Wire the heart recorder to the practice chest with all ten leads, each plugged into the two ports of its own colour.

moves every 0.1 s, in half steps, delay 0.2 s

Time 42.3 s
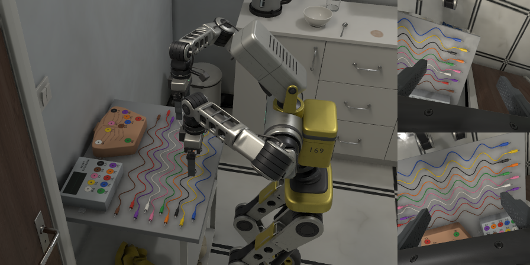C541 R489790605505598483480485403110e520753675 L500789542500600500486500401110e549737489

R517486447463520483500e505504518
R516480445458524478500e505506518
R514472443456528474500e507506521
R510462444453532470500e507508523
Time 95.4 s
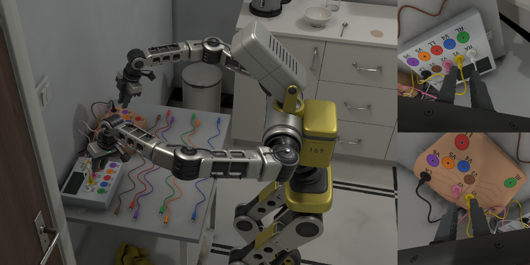C541 R429824657470595499561518422021e514775679 L417826569469595505426479436021e494775526

R550498537522484481500 L531496465472520486500
R548506538522484481500 L531510465472520488500
R548512540523484481500 L527524466474520488500
R546518538523484481500e510490513 L522532471474522486500
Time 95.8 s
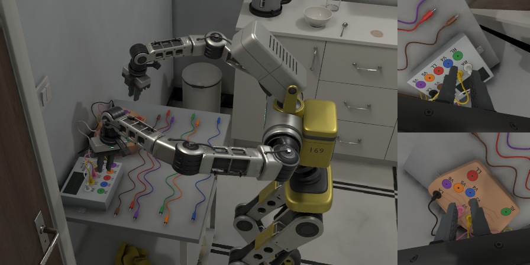C541 R439822665484598512572520434021e516771682 L424822562478597490415475454021e495771526

R544526536521484479500 L519540477472522486500e496506515
R541534533521484479500 L516544484472520486500
R537540531522484481500 L512546486474520486500
R532546528522484481500 L510548486474520488500
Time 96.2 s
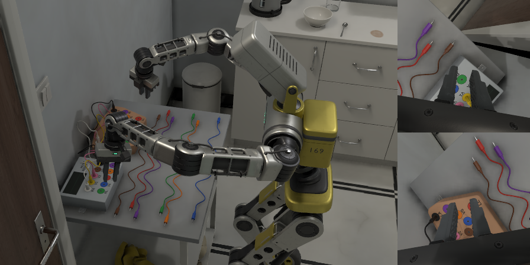C541 R449826673496596528583519447021e518770685 L429828556484595473406477473021e495772526

R527550522523482481500 L508548489474522488500
R523554519523482481500 L507550491472522486500
R518556516522484481500 L503550493472520488500
R514558512522484481500 L501548496474520488500
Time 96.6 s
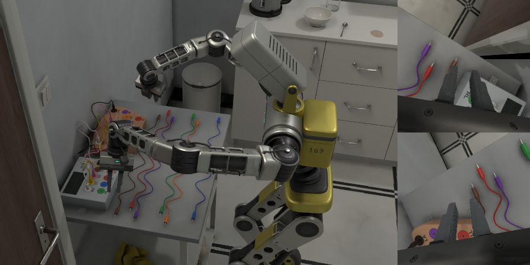C541 R456835679505590544591514461021e518773686 L432839553488589457402483493021e493776532

R509556509522484481500 L502544498476520487500
R505550505518486483500 L502540498478518489500
R502540502514490488500e483522468 L502534498483514492500
R500528502511492492500 L500524500487510494500
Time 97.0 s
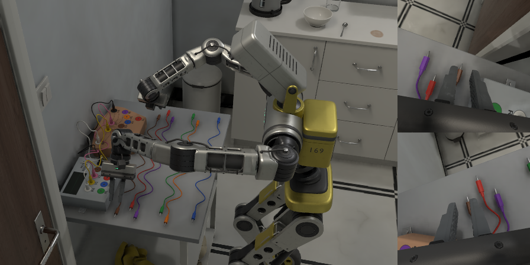C541 R460847682511580559596506474021e514780681 L432849552489580442401494510021e492784540

R500516500505496495500 L500514500492506497500
R500506500502498498500
hold
hold
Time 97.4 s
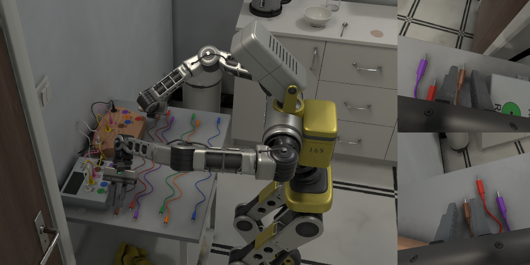C541 R460854683513574566598501480021e512784676 L432854552488574434402500519021e492789545

hold
R500520500 L500516500500502500500
R500536500500502500500 L500532500500504498500
R500536500 L500534500502504498500e499512508
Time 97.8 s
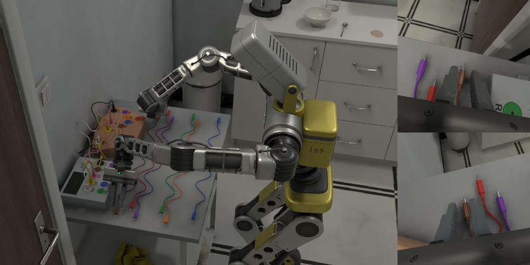C541 R460854683513574566598501481021e512784676 L432855552487574434402500519021e492789545

R500524500 L498524500502504500500
R500512500 L500510500
R500506498
hold
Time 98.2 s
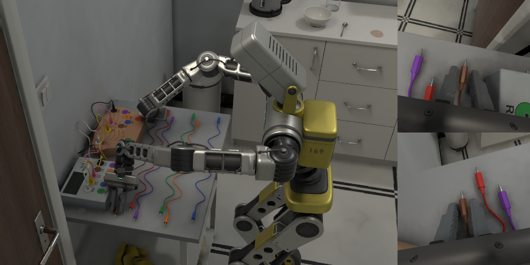C541 R460861683513574566598501480021e511788675 L432861552486575435402500522021e492791546

hold
R500506500498500498479 L500504502500500500480
hold
hold
hold
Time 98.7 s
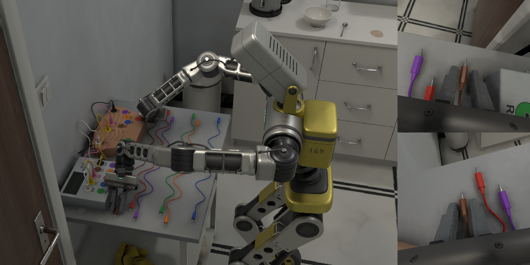C541 R460861683514574566598500479017e511789674 L432861552485575435402500522017e492791546

R500500500496500503500 L498500500504498501500
R500490500493504507500 L498490500508494503500
R498474498488508512500 L498474500515488506500
R498458498482512515500 L500456502522484511500
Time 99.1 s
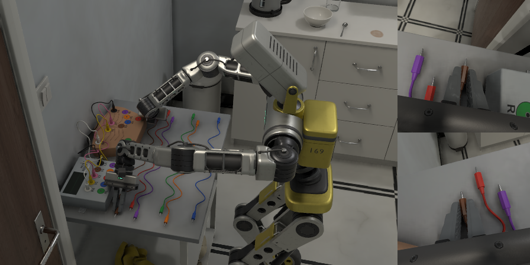C541 R460861683513575565598500480011e511788675 L432861552485575435402500521010e492791545

R497450496478514517500 L499448504526482512500
R495446495477516519500e524456539 L497446507528480514500
R493446493477516521500 L495446511530480514500
R491446491477516521500 L494446513530480514500
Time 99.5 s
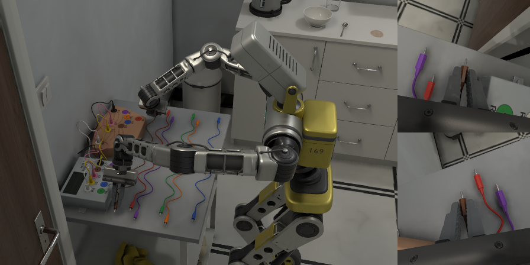C541 R460853682510583554595508471011e515782683 L432853552486583446401490510010e492784538

R488448490475516522500 L494448515530480514500
R486448488475516522500 L493448519530480514500
R484450484477516521500 L489450522530480514500
R479452481477516519500 L486452526530478514500
